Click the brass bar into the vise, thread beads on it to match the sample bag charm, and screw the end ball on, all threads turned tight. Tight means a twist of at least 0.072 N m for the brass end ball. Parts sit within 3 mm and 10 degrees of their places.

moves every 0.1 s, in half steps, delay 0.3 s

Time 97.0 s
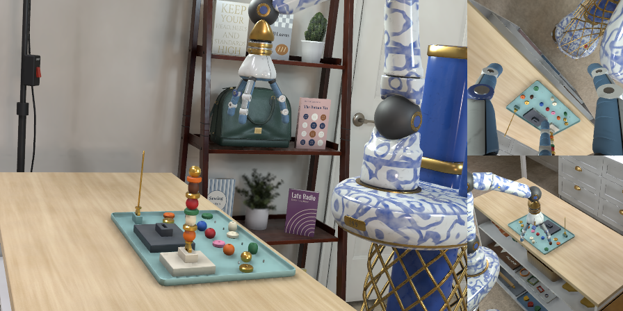C510 R516540617500600500566500425142t500418647i571541647m429541647e592449614

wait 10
B503497500
B510489500
B515484500
B513486500
hold
hold
hold
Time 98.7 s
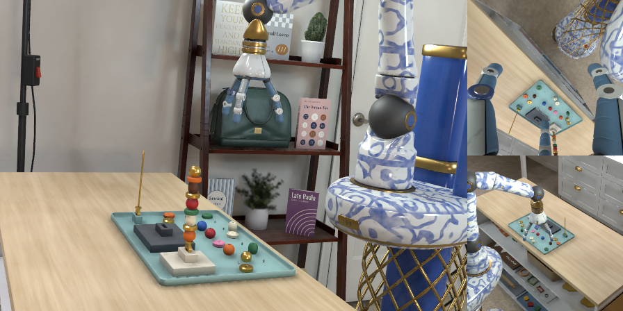C510 R510540618500600500566500425142t500418647i571541647m429541647e587449614

hold
hold
hold
R490500489500502500500t500502500i499499500m501499500
R475500477500506500500t500507500i494497500m506497500
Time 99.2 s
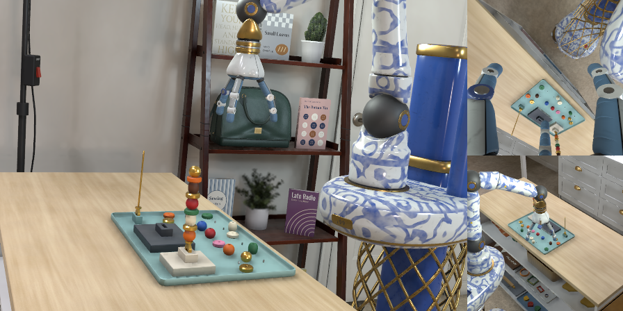C510 R508540618500600500566500425142t500418647i571541647m429541647e585449614

R453500456500512500500t500512500i490494500m510494500
R435500439500518500500t500511500i490495500m510495500
R424500429500524500500t500509500i491495500m509495500
R420500426501528502500t500506500i491495500m509495500
R419500424501530502500t500505500i491494500m509494500
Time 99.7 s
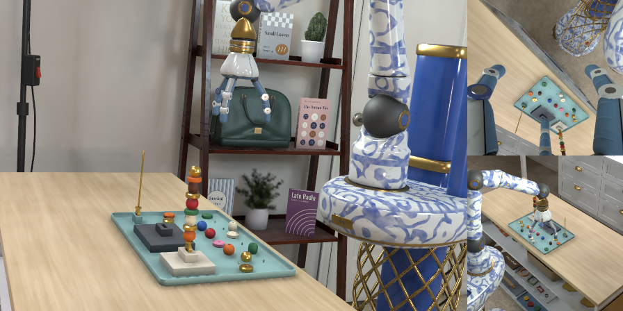C510 R503540613500600500562500422134t500425647i565538647m435538647e580450610

R418500423499530503500t500505500i491495500m509495500
R418502423499530503500t500506500i491495500m509495500
R419506424498530501500t500507500i491495500m509495500e432558445
R419516424498528501500t500508500i490494500m510494500
R422526425499528503500t500508500i490494498m510494498
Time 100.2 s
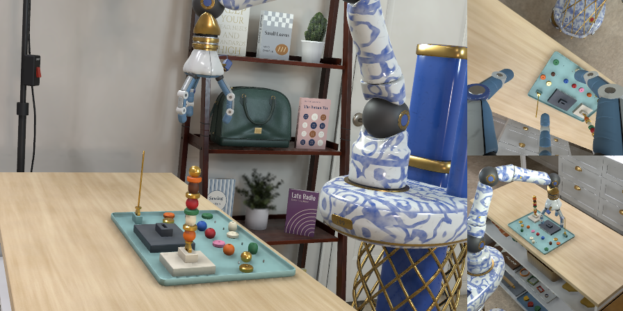C510 R482540593500600500541500409105t500436647i551530647m449530647e561459593

R432536436499524503500t500508499i490494493m510494493
R445540449499520503500t500508500i490494489m510494489
R462534465499514503500t500508500i490494488m510494488
R477522480t500511494i490494491m510494491
R489510492498502501500t500512490i490494496m510494496
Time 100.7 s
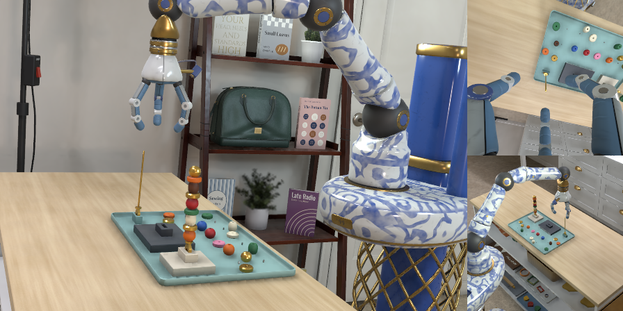C510 R462545574501600501516500401076t500448647i537521645m463521645e542477582

Rt500512487i491495498m509495498
Rt500512491i495497500m505497500
Rt500509495i495497500m505497500
Rt500507498
Rt500505500i497498500m503498500
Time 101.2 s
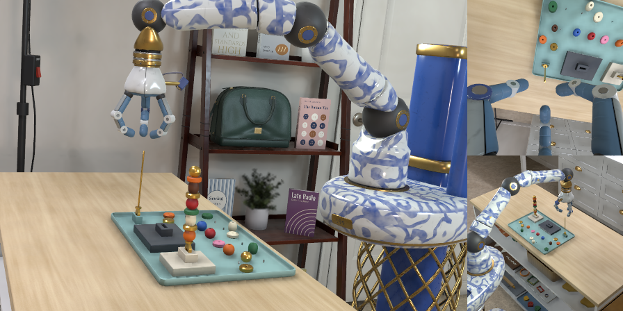C510 R456551568500600500510500400042t500464638i522513633m478513633e536484580

Rt500505500
Rt500505500
R500502500t500504499i496498498m504498498
R501512502t500502500i499500500m501500500
R502528504498500501500t500503499i496498498m504498498
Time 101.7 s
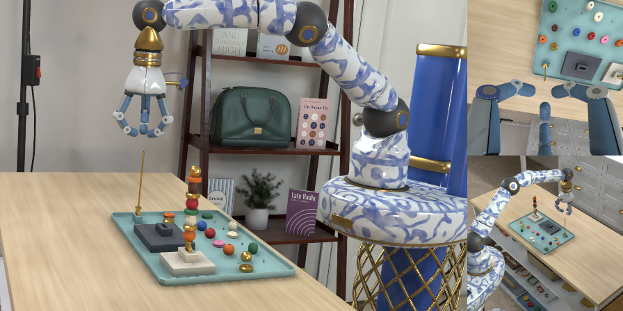C510 R456551568500600500510500401026t500476633i517510633m483510633e537484580

R501554502496500502500t500502500i502501500m498501500
R500578500496500502500
R499590498i502501501m498501501e494524483
R499586498499500503500e493526481
R500568500
